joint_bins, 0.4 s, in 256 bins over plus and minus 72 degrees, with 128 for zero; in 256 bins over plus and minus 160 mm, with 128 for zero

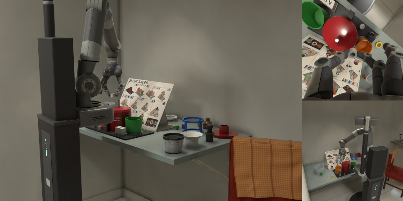R joints 20 7 66 125 -23 61 -94, 346 275 957, -1 2 -100, -61 79 2, 21, tips 0 -24 175, 30 96 176, 0 21 177, -30 95 176. Torso joints 674. Base. Camera -757 -1759 1317, 55 82 -17, 83 -56 -1

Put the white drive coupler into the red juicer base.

142 109 122 135 150 130 94 11 128 128 128 128 128 128 128 128 128 128 128 128 128 128 128 128
